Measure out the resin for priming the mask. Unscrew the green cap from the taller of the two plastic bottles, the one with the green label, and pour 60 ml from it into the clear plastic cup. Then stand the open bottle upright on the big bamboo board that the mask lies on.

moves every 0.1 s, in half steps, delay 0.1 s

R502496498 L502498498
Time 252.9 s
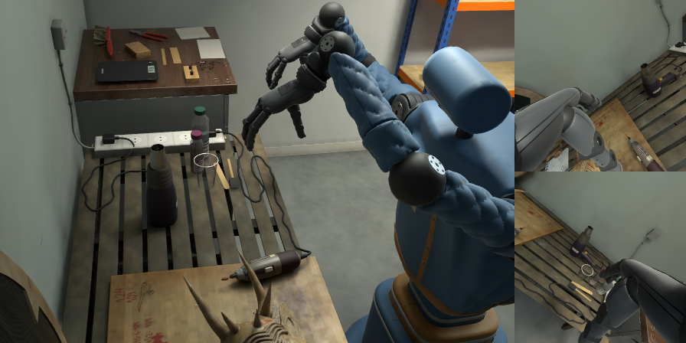C535 R535665595501600499402500480096t517487622i529606624m506607625r482607621e597669641 L518643485500600500598500521096t517513622i529394623m506393625r482393621e577626426

hold
Lr501511502
Lr504542495
L504496498r505563468
Lr504551450
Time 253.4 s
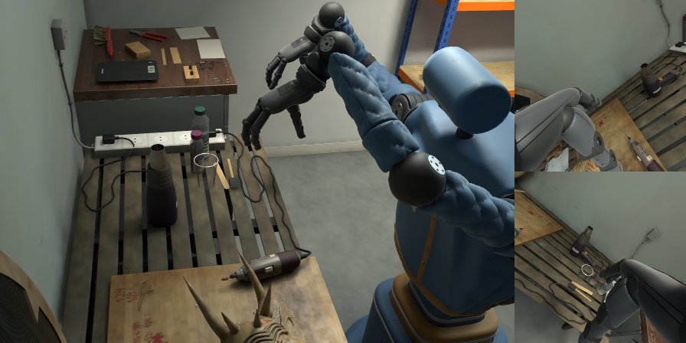C535 R534665595501600499402501480096t517487622i529606624m506607625r482607621e597669641 L518643485500600500598500521096t517513622i529394623m506393625r486438613e577626426

Lr501523457
hold
Lr500501493
Lr500499495
R502500500498502502500t500506502i499494501m500494500r501494500
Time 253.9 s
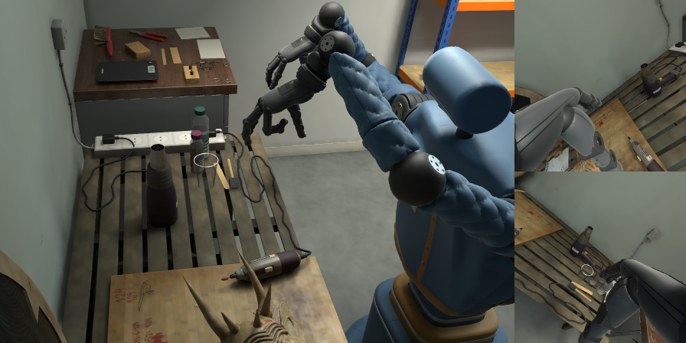C535 R534665595501600499402501480096t517487622i529606624m506607625r482607621e597669641 L518643485500600500598500521096t517513622i529394623m506393625r487461569e578626426

R500502502496502504500t500511502i499489501m500488500r501488500
R495506506493506505500t500512501i499493501m500488500r501488500
R491510509487510507500t500505500i500495500m500495500r500496500
R487516513483514510500t500503500i500496500m500497500r500497500
R482522516478518514500t500504501m500498500
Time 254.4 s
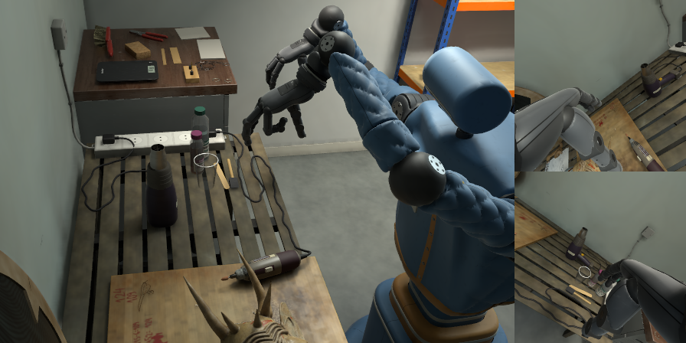C535 R532668597495599489401493487079t517499624i528594625m506595625r483595621e597679640 L518643485500600500598500521096t517513622i529394623m506393625r487460567e578626426

R480526520474520513500t500515501i499492501m500494500
R478528522474520515500t500503500i500498500m500499500
R478528520474520515500t500510500i500493500m500497500
R478528520474520515500t500492499i500504499m500502500
R478528520474520515500
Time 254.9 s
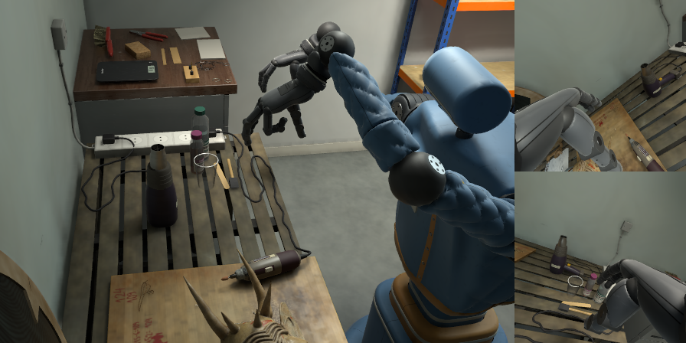C535 R524676602477592468403479510064t517509625i527588625m506591625r483593621e598702634 L518643485500600500598500521096t517513622i529394623m506393625r487460567e578626426

R478528520474520515500
R478528520474520515500
R478528518474520515500
R478530518474522515500
R478530518474522515500
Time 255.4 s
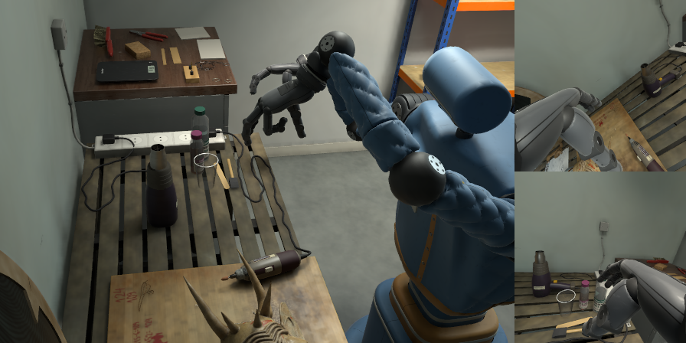C535 R517684606459579454409472532076t517500624i528593624m506593625r483593621e600717625 L518643485500600500598500521096t517513622i529394623m506393625r487460567e578626426

R478530518474520517500
R478530518474520517500
R478530518472520515500
R478528518472520515500
R478530518474522515500
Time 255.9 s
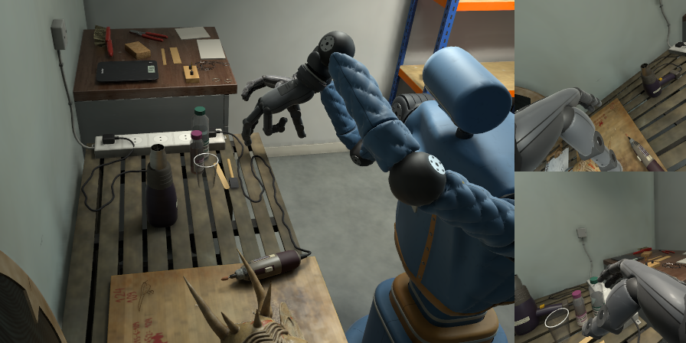C535 R509693612437556446424471558076t517500624i528593624m506593625r483593621e604734607 L518643485500600500598500521096t517513622i529394623m506393625r487460567e577626427

R478530516474522515500
R478530516474520515500
R476530516474520515500
R476530516474520515500
R476530516472520515500
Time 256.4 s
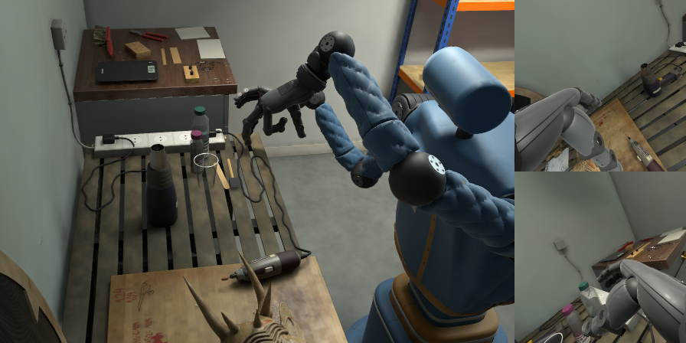C535 R502701616422534448439478576076t517500624i528593624m506593625r483593621e603742593 L518643485500600500598500521096t517513622i529394623m506393625r487460567e578626427

R476530516472522515500e492514443
R476530516474522515500e504510462
R476530514476520516500e505508472
R473530511476518516500e495506469
R465526504479516512500e483502472
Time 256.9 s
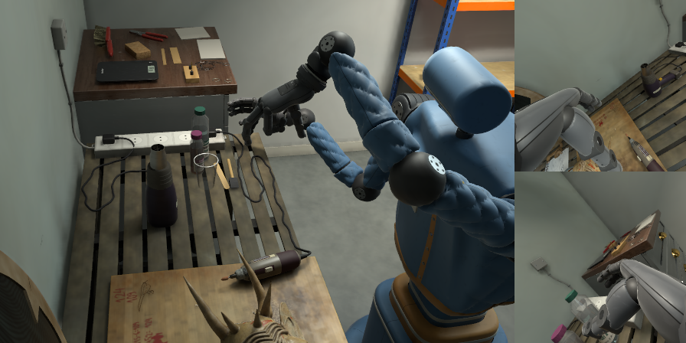C535 R493710621409508460459493591076t517500624i528593624m506593625r483593621e602746578 L518643485500600500598500521096t517513622i529394623m506393625r487460567e577626427

R460522498483512508500e471498471
R460516494489508507500e465494472
R461510488496506504500e464492476
R469506489e471494485
R481504492
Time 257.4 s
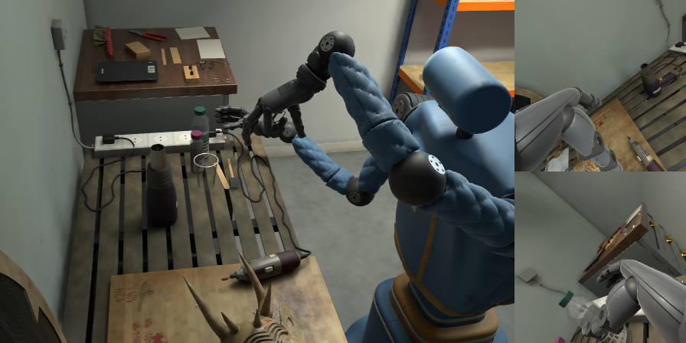C535 R483714620406500466466500594076t517500624i528593624m506593625r483593621e596745573 L518643485500600500598500521096t517513622i529394623m506393625r487460567e578626427

R490500495
hold
hold
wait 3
R504492498
hold
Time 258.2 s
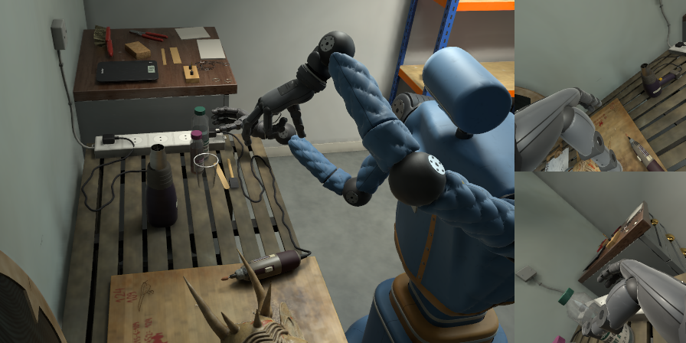C535 R481715619406501466466500594076t517500624i528593624m506593625r483593621e594744572 L518643485500600500598500521096t517513622i529394623m506393625r487460567e578626427

hold
R502496498
hold
Rt500501500i500499500m500499500r500499500
R492496495
R481498494
R469498491
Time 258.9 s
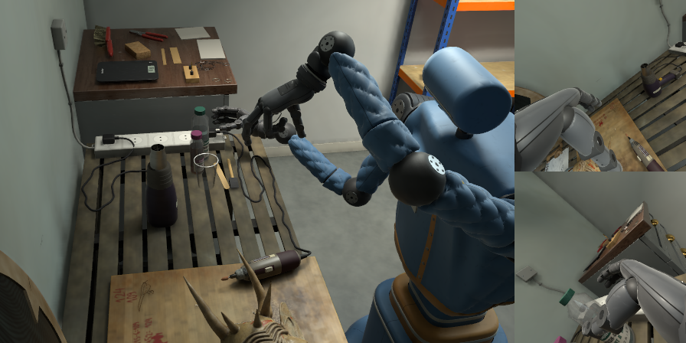C535 R480714619406501466466500594075t517501624i528592624m506592625r483592621e593744571 L518643485500600500598500521096t517513622i529394623m506393625r487460567e577626427

R465496488
R463494486
R463496484
R465496484
R469496487t500501500i500497500m500498500r500499500
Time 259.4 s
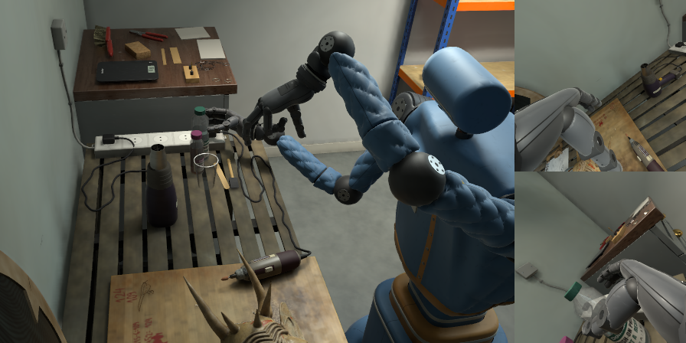C535 R470714616406501466466499594074t517501624i528592624m506592625r483592621e585741570 L518643485500600500598500521096t517513622i529394623m506393625r487460567e577626427

R473496489t500504500i499494500m500495500r500495500
R477496490t500504500i499494500m500495500
R481496490t500504500i499494500m500495500r500495500
R483498490498500500500t500504500i499494500m500495500r500495500
R485496492t500504500i499494500m500495500r500495500
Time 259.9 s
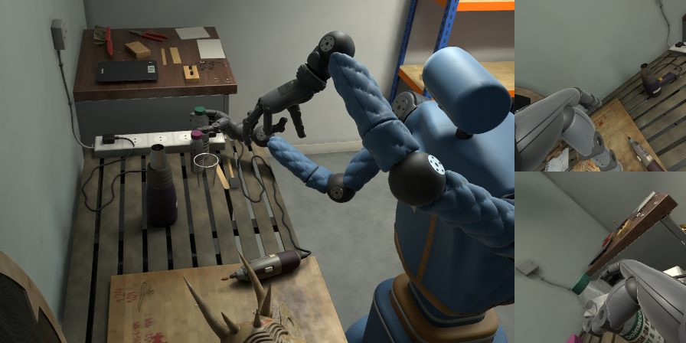C535 R462715613406501466466500594063t517505624i527584624m506586625r484587621e579738568 L518643485500600500598500521096t517513622i529394623m506393625r487460567e578626427

R487496493t500504500i500495500m500495500r500495500
R489496493t500504500i500495500m500495500r500495500
R489496493t500504500i500495500m500495500r500495500
R491496493t500504500i500495500m500495500r500495500
R492496495t500504500i500495500m500495500r500495500
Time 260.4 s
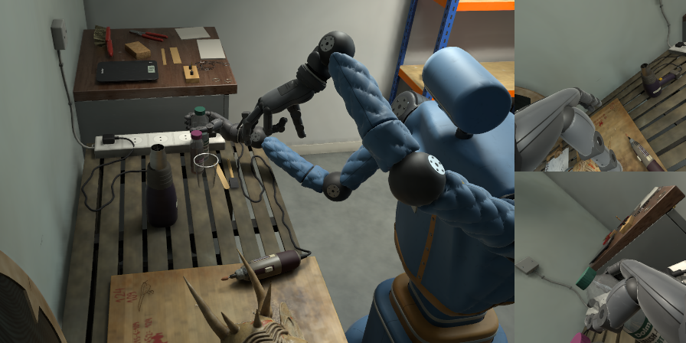C535 R458715611406500466466500594050t517511624i526577624m506579625r485579621e576736567 L518643485500600500598500521096t517513622i529394623m506393625r487460567e578626427

R494496495t500504500i500496500m500495500r500495500
Rt499505500i500496500m500495500r500495500
Rt499505500i500496500m500495500r500495500
Rt499500500i500496500m500495500r500495500
Rt500499500i500501500m500495500r500495500
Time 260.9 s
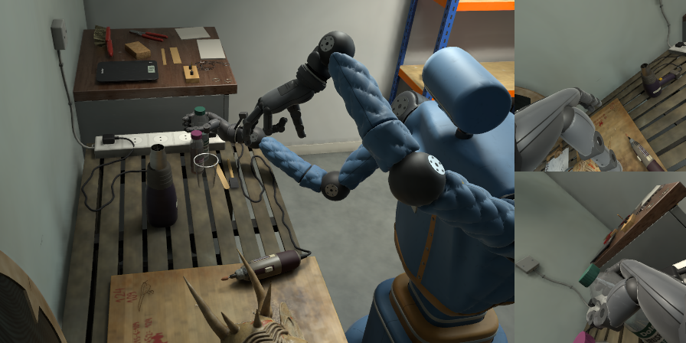C535 R456715610406501466466500594036t517517624i526569624m506570625r485571621e575736567 L518643485500600500598500521096t517513622i529394623m506393625r487460567e578626427

Rm500495500r500495500
Rm500495500r500495500
Rm500495500r500495500
Rm500495500r500495500
Rm500495500r500495500
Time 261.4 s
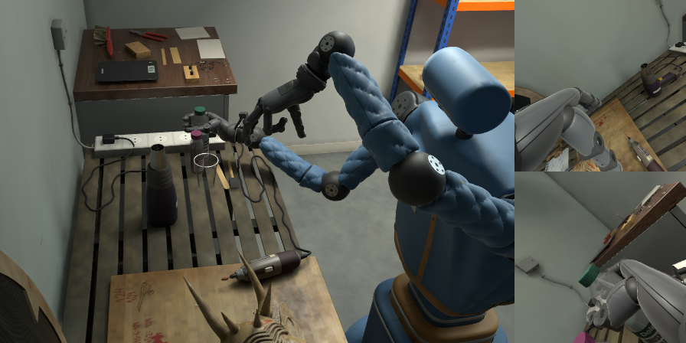C535 R456715610406501466466500594035t517516624i526571624m506563625r486564621e575736566 L518643485500600500598500521096t517513622i529394623m506393625r487460567e578626427

Rm500495500r500495500
Rm500494500r500495500
Rm500494500r500499500
Rm500494500
Rt501516498i500494499m500498498r500499499
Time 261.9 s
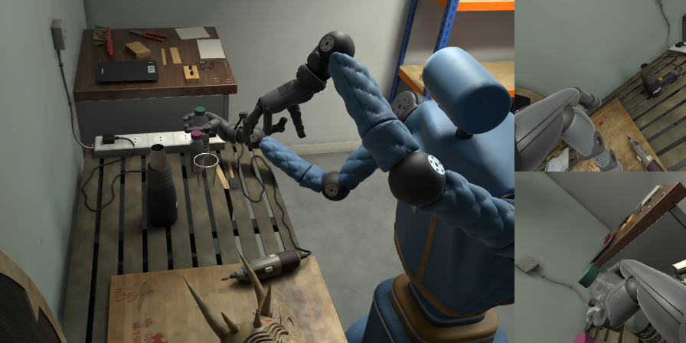C535 R456715610406501466466500594031t517515624i526571624m506554625r486558621e575736567 L518643485500600500598500521096t517513622i529394623m506393625r487460567e578626427

Rt502531493i499486497m500496496r500497499
Rt504541486i498480494m500492494r500495498
Rt502533488m500491495r501493497
Rt502528490i499488496r501492497
Rm500495498r500494498
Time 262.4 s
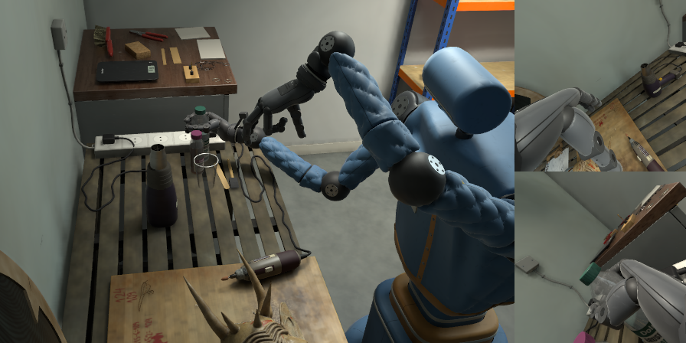C535 R456714610406501466466500594010t518529621i525561622m506550621r487556620e575736566 L518643485500600500598500521096t517513622i529394623m506393625r487460567e578626427

R504494500i499491498
R506488501
R512478499
R516466498
R528458499
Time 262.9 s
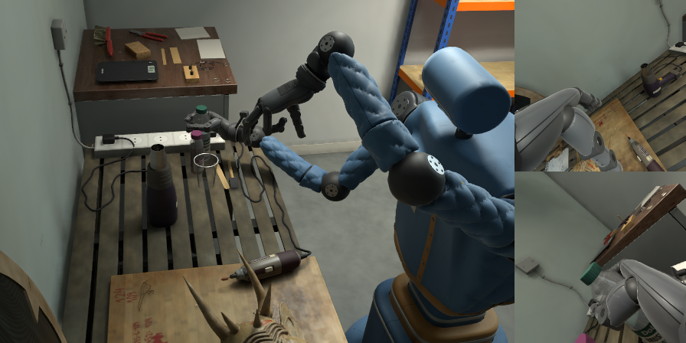C535 R457713611406500466466500594009t518529621i525561622m506549621r487555619e575736566 L518643485500600500598500521096t517513622i529394623m506393625r487460567e578626427

R540450500
R556448500
R569448497e527516495
R576452488502498500500t501526491m500497499r500495498e545524513
R575458474e557528528
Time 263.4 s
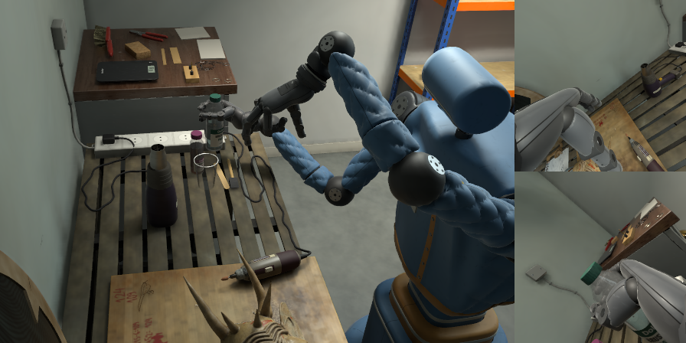C535 R472701611406500466466500594009t518529621i525561622m506549621r487555619e582740564 L518643485500600500598500521096t517513622i529394623m506393625r487460567e578626427

R565466453500494500500e563528531
R555474433500492500500e562524527
R545482418500490500500e556520520
R538488405502490500500e551516515
R533490399502490500500e547512513
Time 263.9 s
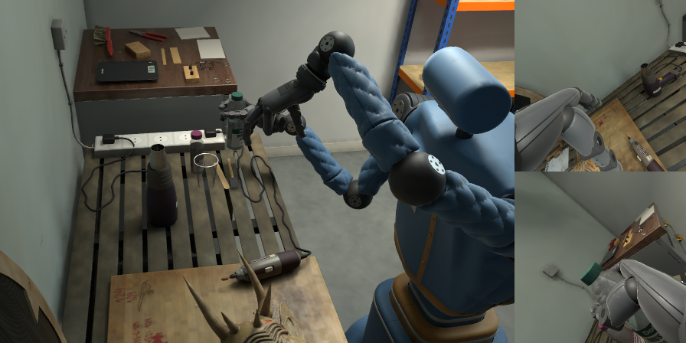C535 R487694595408500461461500592009t517529621i525561622m506549621r487554619e598746570 L518643485500600500598500521096t517513622i529394623m506393625r487460567e578626427

R533490399500488500500e539508514 Lt500498501i500501501m500502500
R533490399500488500500e533504515 L504500496500502500500t500493502i499507501m500507500
R533492399500488500500e526504519 L506504497500506500500t500489502i499511501m500512500e503500488
R535490399500488500500e516502520 L511506493500514500500t500489501i499514501m500512500e508496477
R535490399500490500500m500498499e508500521 L513510491500520502500t500488500i499512500m500512500e505504468
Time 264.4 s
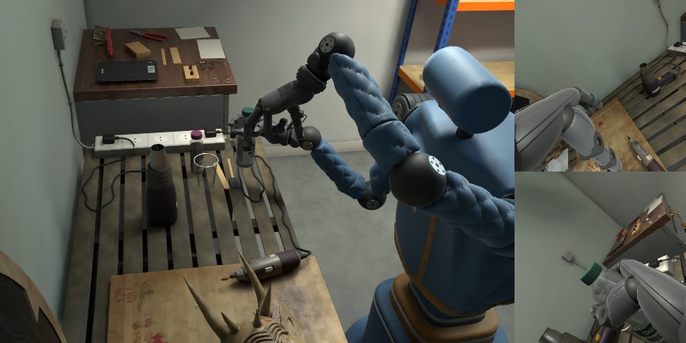C535 R496693567412500453453500588009t517529621i525561622m506549621r487554619e607747573 L519644485500600500599500517084t517504624i528404625m506403625r487460567e579625424

R533490399500490500500e498496520 L515514490502526500500t500490500i499511500m500512500
R533492399502488498500e488496521 L519518488502532500500t500491500i500504500m500505500
R533492399502488498500e476496518 L519520488500536500500t500496500i500504500m500505500
R534490401500488500500e474496501 L521524488500536500500t500497500i500502500
R534492401500490500500e473496487 L521522488500538500500t500495500i500503500m500504500r500500499
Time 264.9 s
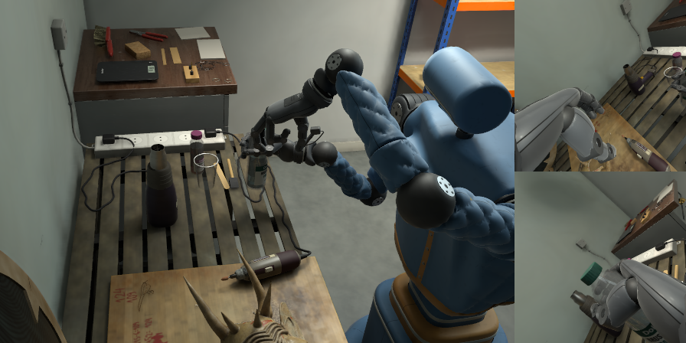C535 R505692539417500445445500583009t517529621i525561622m506549621r487554619e605747576 L523649482500600500599500489059t517491624i527416625m506415625r487460567e579631412

R534492401500490500500e465494486 L522522486500538500500t500501500i500501500m500501500r500500499
R536492401500488500500e455492491 L521522488500536500500t500496500i500503500m500503500
R538494403500488498500e455492483 L519522488500536498500t500501500i500499500m500499500r500500501
R540496404502488498500e452488479 L519522488500538498500i500499500m500499500e497546472
R542496402502488500500i499490497m500498500e442482478 L521522488502538500500
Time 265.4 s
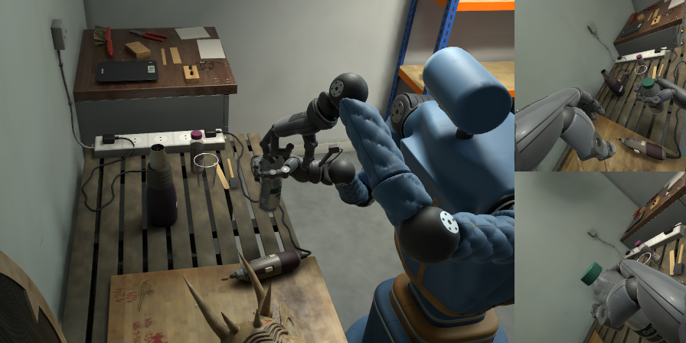C535 R514691515422500438438500578009t517529621i525561622m506549621r487554619e597745572 L527655479500600500591500458053t517488624i527419625m506418625r487460566e580639404

R544498404500490500500e447484468 L521522490502536500500
R544496406500490498500e471492447 L521520488500536500500
R544496406500488498500e495498433 L526522487500534500500
R544496404500488498500e505498430 L530522483500528500500
R544496406500488500500e507496432 L534520479500520500500
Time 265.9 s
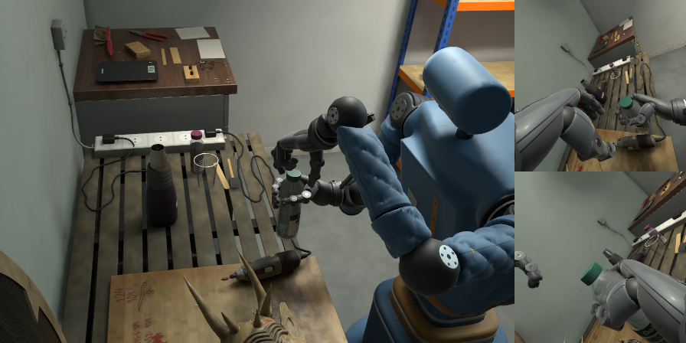C535 R527691485429500430430500571009t517529621i525560621m506550622r487554619e589743556 L533663475500600501569501428056t517490624i527417625m506417625r487460567e581651395

R544496410500490500500e498490439 L539518478500516500500
R538498424502490498500e473480455 L540514478
R531496437502492498500e455472469 L536510480
R521496456500494500500e460476478 L528508485498500498500
R515496473500496500500e475484487 L519504492
